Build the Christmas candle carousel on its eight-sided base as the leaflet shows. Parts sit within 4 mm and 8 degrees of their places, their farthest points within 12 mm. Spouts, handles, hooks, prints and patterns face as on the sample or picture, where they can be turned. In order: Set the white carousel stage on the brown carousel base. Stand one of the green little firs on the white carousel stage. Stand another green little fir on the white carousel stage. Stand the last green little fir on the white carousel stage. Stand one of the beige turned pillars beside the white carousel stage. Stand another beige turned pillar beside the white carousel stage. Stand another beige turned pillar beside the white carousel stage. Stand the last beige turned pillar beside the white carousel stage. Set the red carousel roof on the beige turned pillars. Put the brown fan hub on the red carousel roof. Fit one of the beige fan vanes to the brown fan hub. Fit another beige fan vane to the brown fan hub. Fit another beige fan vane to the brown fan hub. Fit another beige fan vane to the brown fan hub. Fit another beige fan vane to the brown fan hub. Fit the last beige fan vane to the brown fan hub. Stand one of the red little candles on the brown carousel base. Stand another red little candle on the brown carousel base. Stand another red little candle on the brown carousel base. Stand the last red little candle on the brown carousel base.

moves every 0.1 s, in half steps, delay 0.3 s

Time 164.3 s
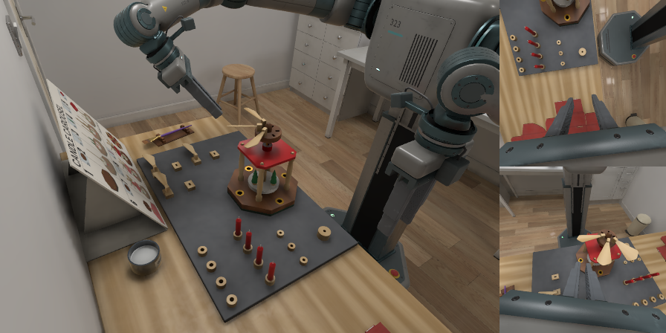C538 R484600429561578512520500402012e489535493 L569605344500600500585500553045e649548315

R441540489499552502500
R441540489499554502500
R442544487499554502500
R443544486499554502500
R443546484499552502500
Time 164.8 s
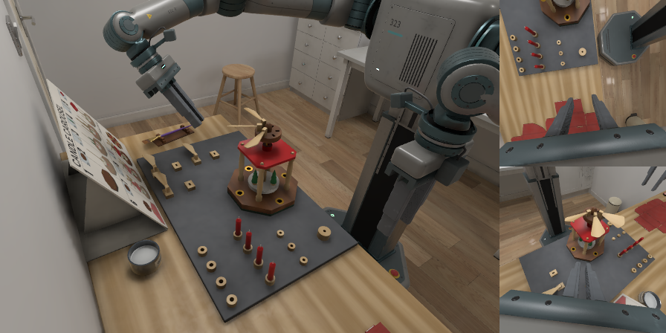C538 R470609427561579488481500402012e487542498 L569605344500600500585500553045e649548315

R444546482500552500500
R445548480500552500500
R447550481500554500500
R451554478499554502500
R457556475499552502500
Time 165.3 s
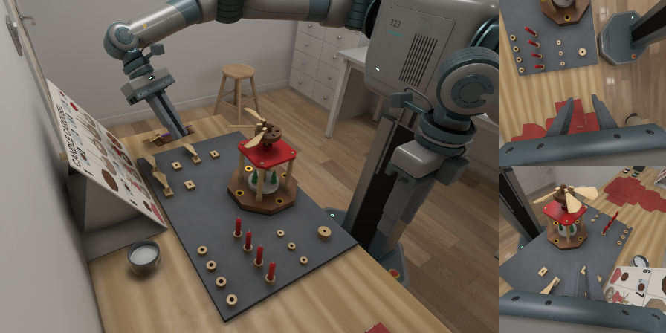C538 R459618424552579468447500415012e485548504 L569605344500600500585500553045e649548315

R465560472499544502500e501528503
R477562469499536502500
R491556469499524502500
R502546472
R507530481
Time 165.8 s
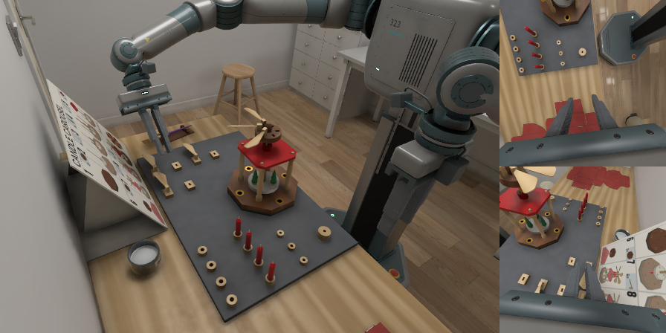C538 R449629419538579452421500439012e484554508 L569605344500600500585500553045e649548315

R506514492
hold
hold
hold
hold
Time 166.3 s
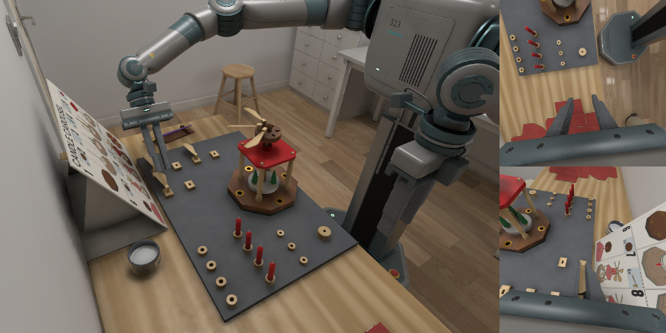C538 R448638414532579448415500447012e485558506 L569605344500600500585500553045e649548315

hold
hold
hold
R504496502
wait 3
R505508494500500500509 Le496510500
R510520485503498499500
R514532476
R517536470
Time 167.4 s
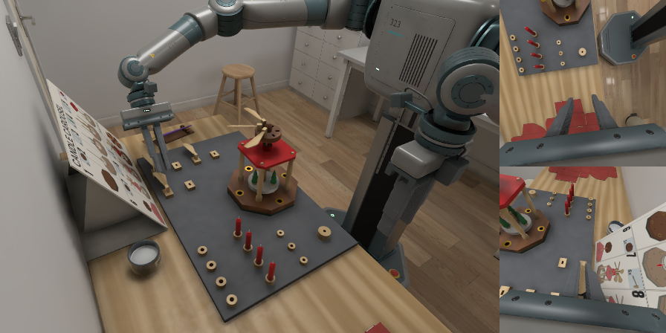C538 R448638413532579448415499447012e485558506 L569605344500600500585500553045e649548315

R518538473500498500500
R518534477
R511522486
hold
hold
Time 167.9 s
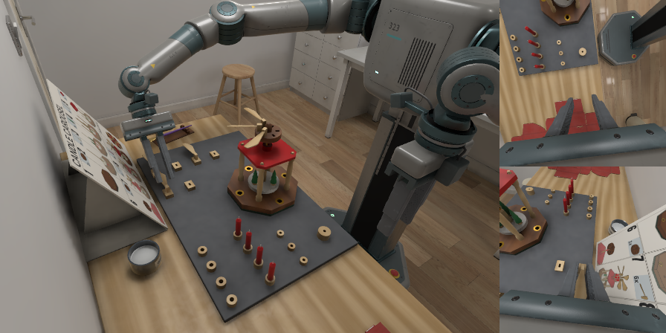C538 R450643409533580449416501446021e486563500 L569605344500600500585500553045e648549315

hold
hold
R503498504500500500478
hold
hold
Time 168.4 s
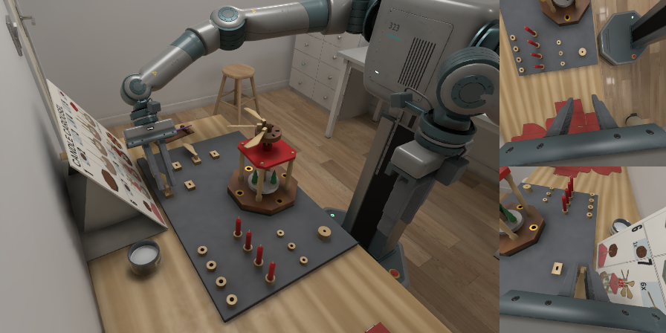C538 R451647407533579449416500446021e487565498 L569605344500600500585500553045e648549315

hold
R503490504
R503474504
R504458500499502502500
R507446495499504502500
R514440485500512500500
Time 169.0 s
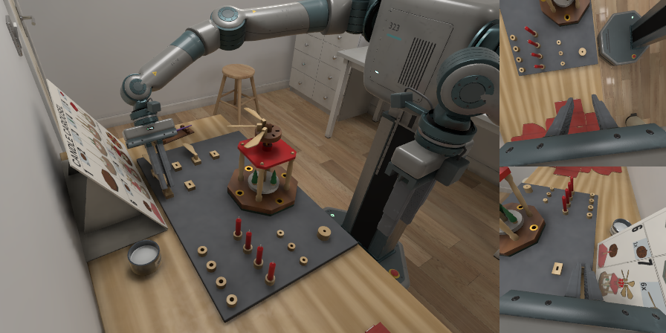C538 R451647407533579449416501446007e487565498 L569605344500600500585500553045e649549315

R518436477500522500500
R521438470500534500500e495428529
R522442468500542500500
R519446469500548500500
R518450471500550500500
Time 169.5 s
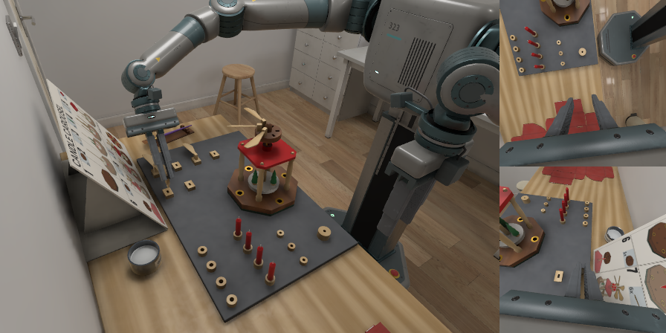C538 R453636404529580447412500452007e485557502 L569605344500600500585500553045e648549315

R516452472499552502500
R515454474499552502500
R516454472499552502500e521412475
R516454472500552500500e528412460
R518456473500552500500e539406443
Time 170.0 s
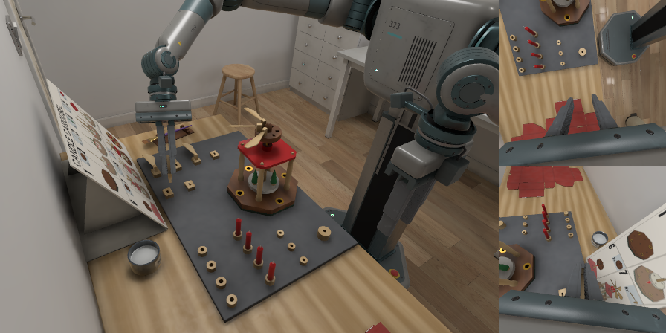C538 R456626397510580441401500483007e485540508 L569605344500600500585500553045e649548315

R517454475500552500500e553394423
R515458478500550500500e560398418
R515462483500544500500e554420430
R513468486500538500500e541448447
R514470489500536500500e533464460
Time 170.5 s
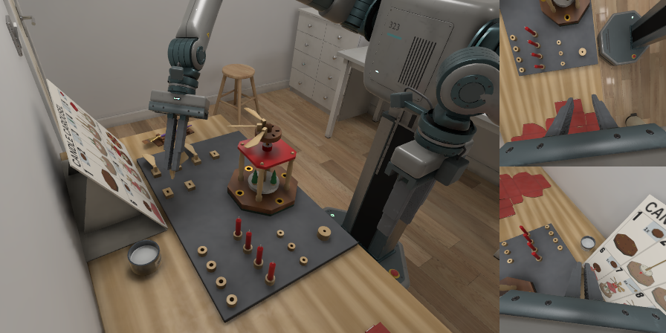C538 R459618391488580441402499519007e492519500 L569605344500600500585500553045e648549315

R514468489500540500500e532468462
R519464489500544500500e531470464
R524460487499548502500e524480469
R528458489501550503500e514492476
R529458492501552503500e506504483
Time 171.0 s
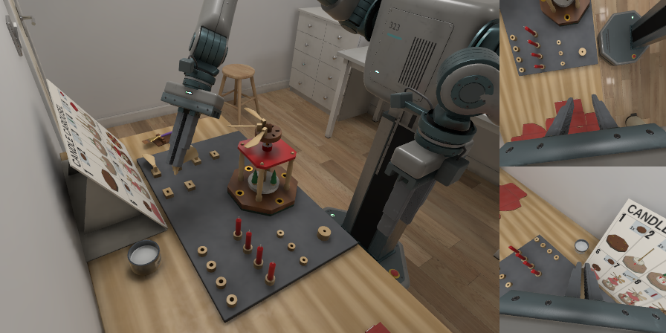C538 R462612388473580447410499544007e501505489 L569605344500600500585500553045e648549315

R530458497500552500500e502510481
R535460501500552500500e499518479
R538460505500552500500e498522477
R540462508500552500500e504520469
R541464511500552500500e518506458
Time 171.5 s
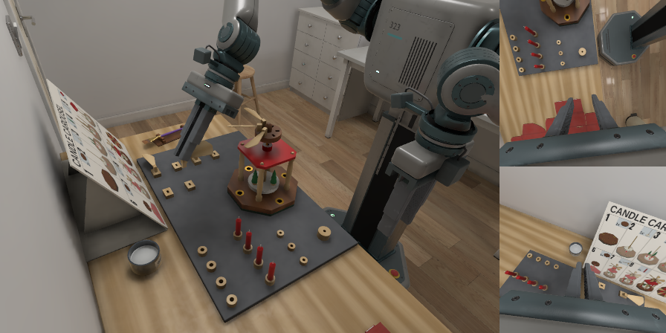C538 R467605386457580458428498569007e505503485 L569605344500600500585500553045e648549315

R543466516502552501500
R544468519502552501500
R547470523502552501500
R548472525500552500500
R549474528500552500500
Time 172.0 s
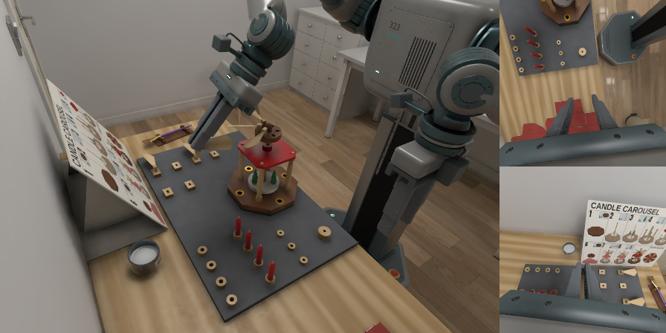C538 R475597387445580478460498592007e507504479 L569605344500600500585500553045e648549315

R550476531500554500500
R551478533503554499500
R551478533503552499500
R551480536503552499500
R551482538500552500500
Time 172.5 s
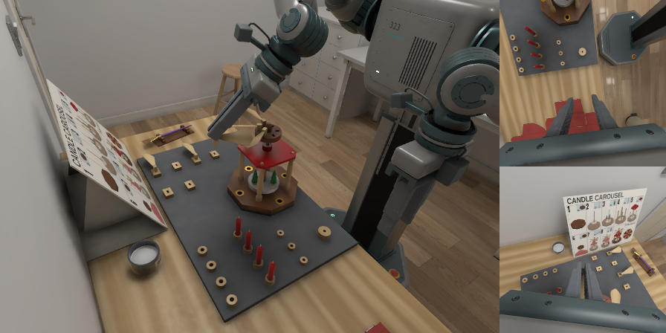C538 R483593391441580497491497600007e515499470 L569605344500600500585500553045e648549315

R551484540500552500500
R551486540500552500500e532500467
R552486539501552498500e529502467
R555488538501552498500
R555488538501552498500
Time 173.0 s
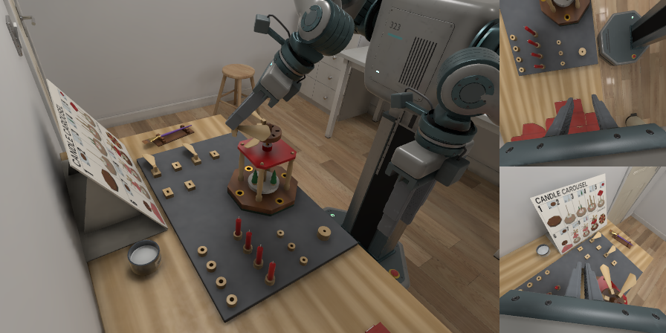C538 R493589398444581518527497596007e523498463 L569605344500600500585500553045e648549315

R557492539501552498500
R555494538501552498500
R558496537501552498500
R561502539501550498500
R561510539500546500500
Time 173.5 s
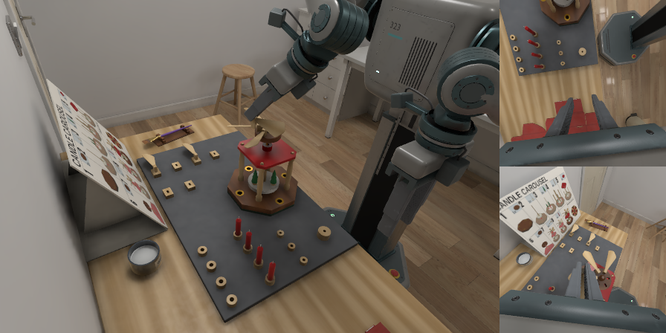C538 R505587405456581539562496579007e527497458 L569605344500600500585500553045e648549315

R554524535500536500500
R544536528500526500500
R529540518501516498500
R516538512
R505526507
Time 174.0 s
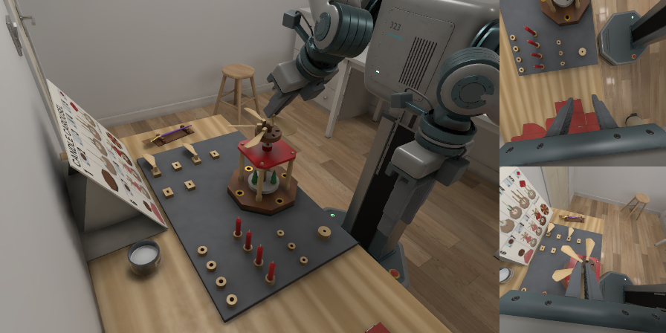C538 R516589412470581550583496556007e529498456 L569605344500600500585500553045e648549315

R502514505
hold
hold
hold
R501498503
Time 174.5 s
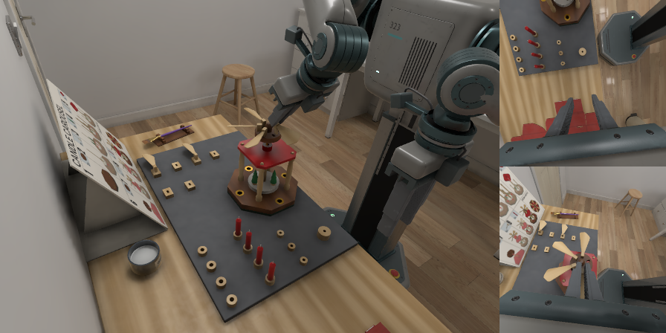C538 R519595414473581552586495552007e528501454 L569605344500600500585500553045e648549315

hold
hold
hold
R498498504
hold
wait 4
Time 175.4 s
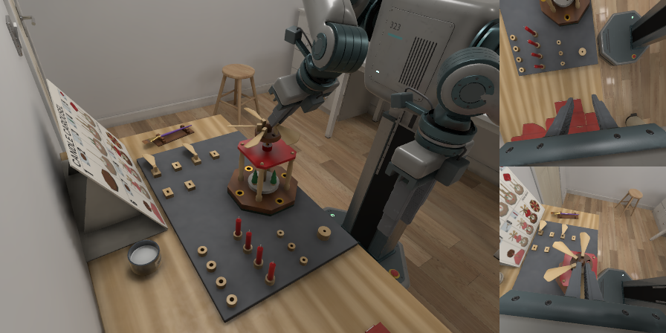C538 R519595414473581552585495552007e528501454 L569605344500600500585500553045e648549315

hold
hold
R497498505498500499500
R495498506
R495498506
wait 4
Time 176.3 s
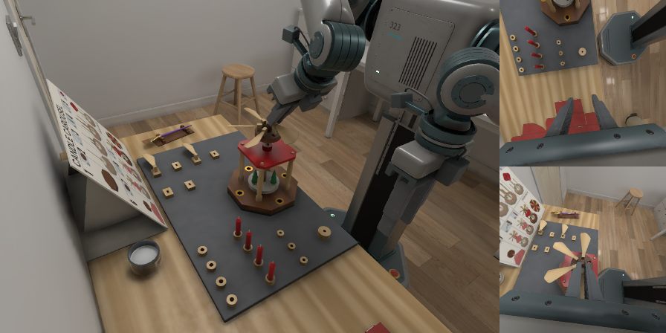C538 R518595414474581552585495552007e527501455 L569605344500600500585500553045e648549315

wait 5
R500500504
R498502504
R497506505498500499500
R500510504
R502510505499500502500
R505510503501498507500
R508508502501498512500
R510506503502498514500
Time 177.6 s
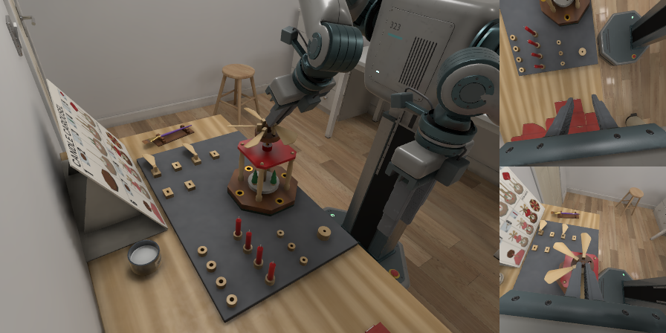C538 R517596414474582551585495552007e527501455 L569605344500600500585500553045e648549315

R510506503503498512500
R505504504
hold
hold
hold
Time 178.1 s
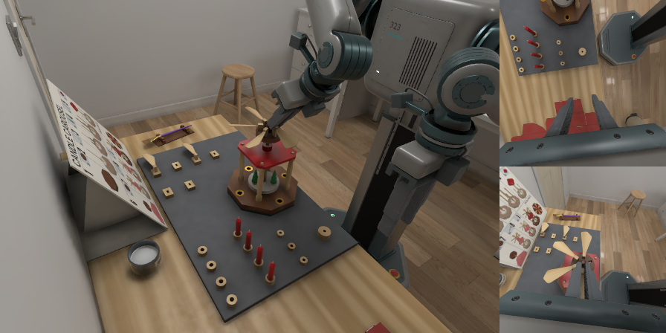C538 R519598414468579552585500552007e530501453 L569605344500600500585500553045e648549315

hold
hold
R500504504
R500508504
R500512504
R500516504
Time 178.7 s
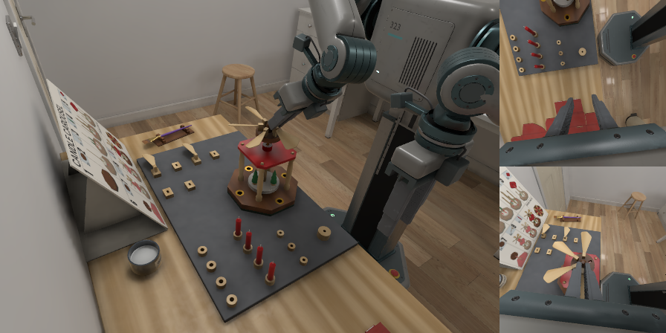C538 R519598414467578552585501553007e531501452 L569605344500600500585500553045e648549315

R500516504
R500518504
R499518506
R499518506
hold
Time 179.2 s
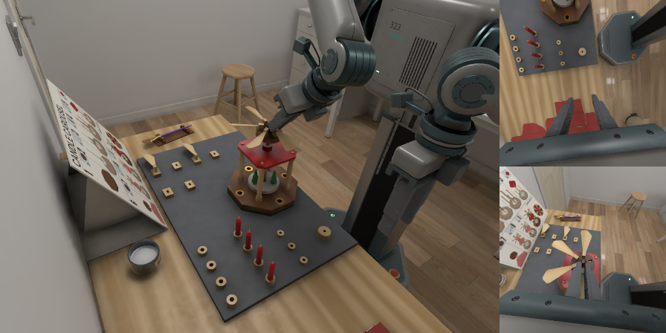C538 R519599414466578552585501553007e531502451 L569605344500600500585500553045e648549315

R498498504
R498498504
hold
hold
hold
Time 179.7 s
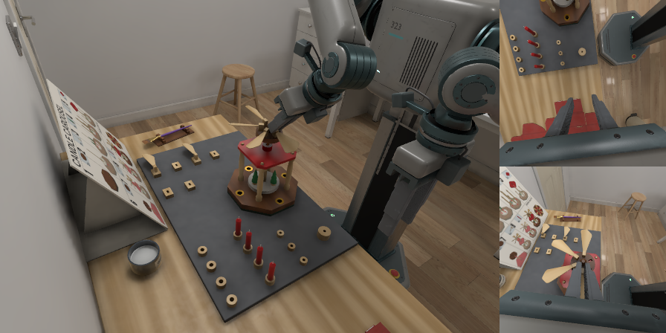C538 R519600414466578553585501553007e531503451 L570605344500600500585501553045e648549315

hold
hold
hold
R500500504500500500510
R500500504500500500505
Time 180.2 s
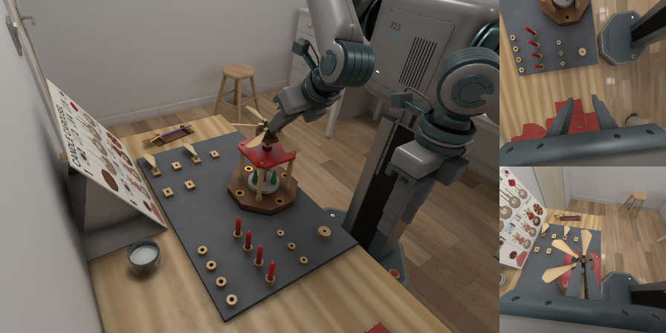C538 R519600414467579552585501553007e530502451 L569605344500600500585500553045e648549315

hold
hold
R501494503
R501480503
R497466505
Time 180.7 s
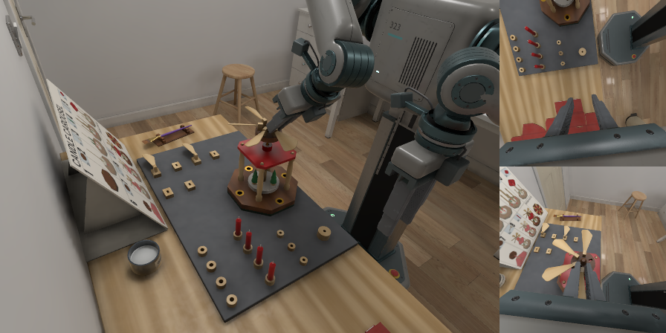C538 R519600414467578552585501553012e530502452 L569605344500600500585500553045e648549315

R487458509500498500500
R472462516500492500500
R453472524500482500500
R438482528500470500500
R432490529500460500500
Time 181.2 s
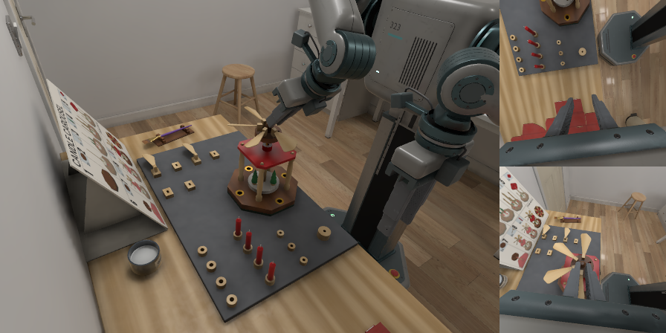C538 R518595415466578552585501553012e531500453 L569605344500600500585500553045e648549315

R433496528500452500500
R437500525500448500500
R438502523500448500500
R440504522500448500500
R441506520500448500500
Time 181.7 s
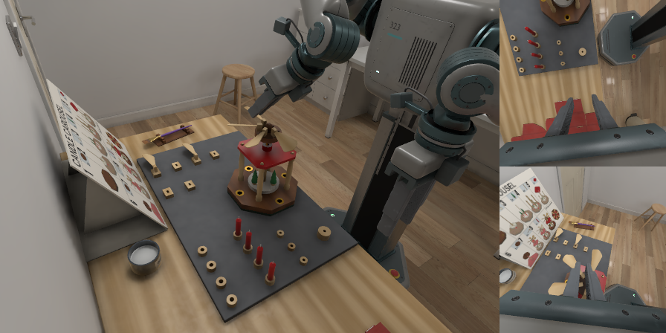C538 R505593419456578543570501571012e526495461 L569605344500600500585500553045e648549315

R441506520500446500500
R444508519498446499500e445506576
R444508519498446499500e435518584
R445510518498448499500e434522586
R445512518500448500500e435530588
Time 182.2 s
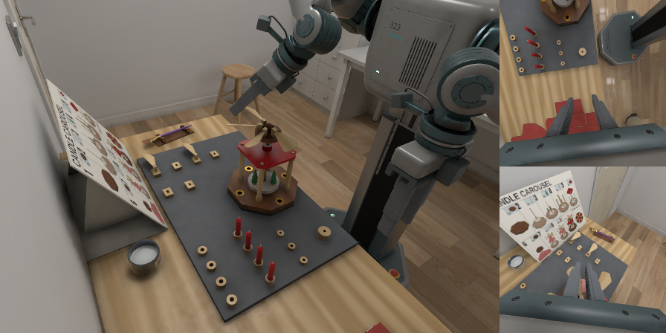C538 R493594423443578525540500592012e519492473 L569605344500600500585500553045e648549315

R445512518500448500500e431540596
R447514519500448500500e435544602
R447514519500448500500e433554610
R447514517500446500500e439560613
R449514518500446500500
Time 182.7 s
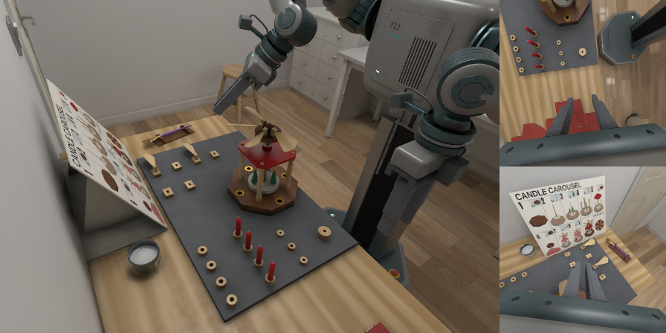C538 R483596426439579505508500600012e507495491 L569605344500600500585500553045e648549315

R449516518499448502500e453556615
R452516517499448502500e458566615
R452518517499448502500
R450518516498448499500
R450518516498446499500e479566608
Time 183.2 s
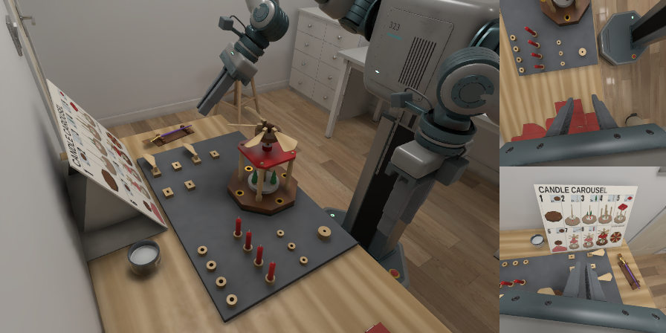C538 R472600429442579481469500595012e495505513 L569605344500600500585500553045e648549315

R452518517500446500500e484564601
R454518518500446500500
R454518518500448500500e494556581
R454518518500448500500e495554569
R456520518500448500500
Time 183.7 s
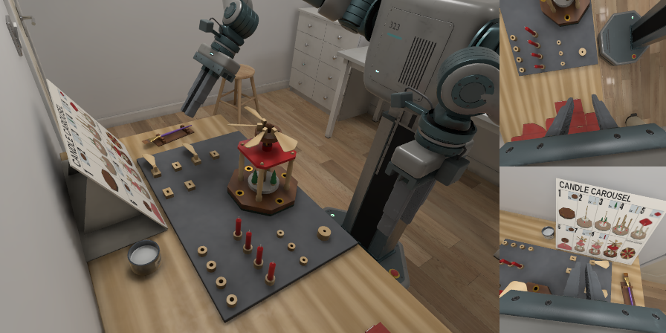C538 R462604431453579462437500578012e490517535 L569605344500600500585500553045e648549315

R456522518499446502500
R456520517497446501500
R456520517497446501500
R456520517497446501500e490572520
R459524516499446502500e488588512
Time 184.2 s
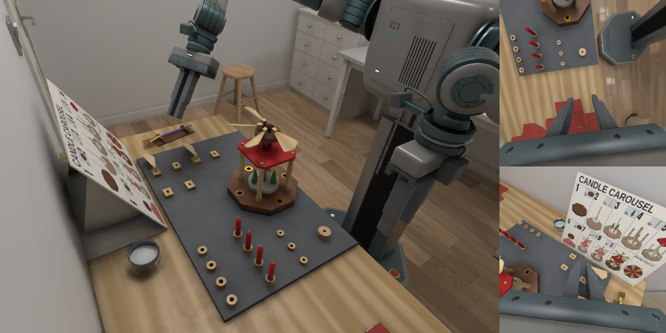C538 R453608435470580448414500550012e489527549 L569605344500600500585500553045e648549315

R461526517499446502500e487590500
R461528517499446502500e487580485
R462530515499446502500
R464532514499446502500
R466534510499446502500
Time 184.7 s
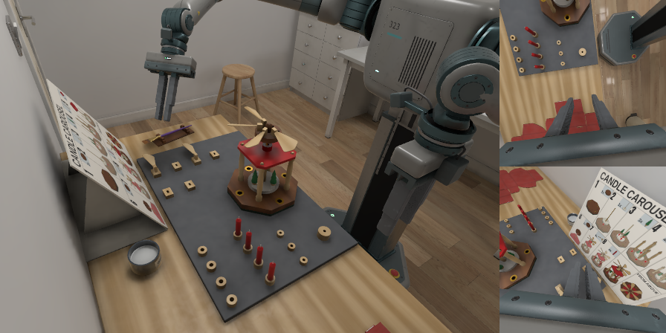C538 R444613438490580440401501516012e488540553 L569605344500600500585500553045e648549315

R469538509499446502500
R472544507499446502500
R477550502500448500500
R483558494500450500500
R494564486499456502500
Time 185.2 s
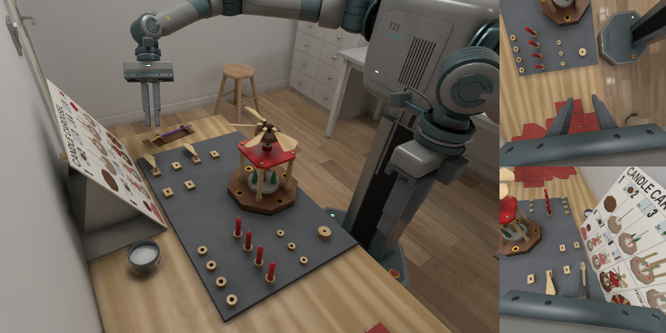C538 R436620440512579441402500480012e485553545 L569605344500600500585501553045e648549315

R504566478499464502500
R510560476501476503500
R513548477
R511530486
hold
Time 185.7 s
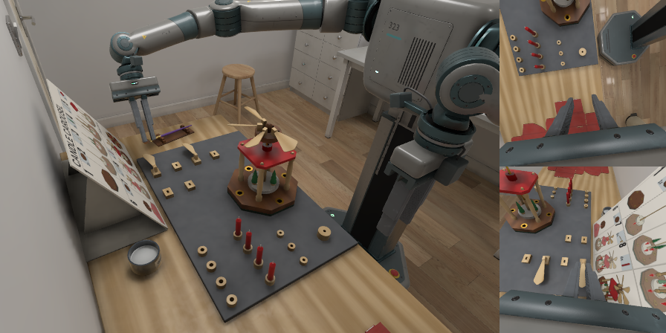C538 R433631439529579446412500452012e484564523 L569605344500600500585500553045e648549315

hold
hold
hold
hold
hold
hold
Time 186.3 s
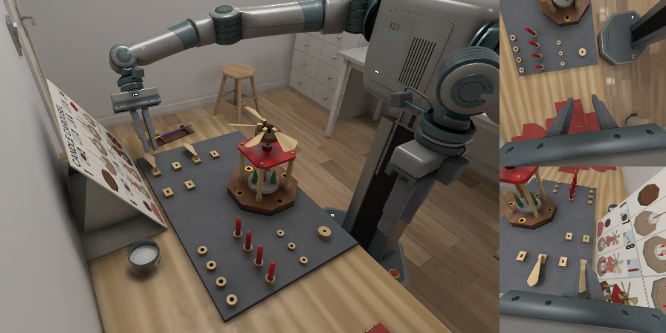C538 R435638435532580449415500448012e484568515 L569605344500600500585500553045e649549315

hold
R504496502
R506496501
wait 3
R504500502500500500509
R505508494
R510520485498498499500
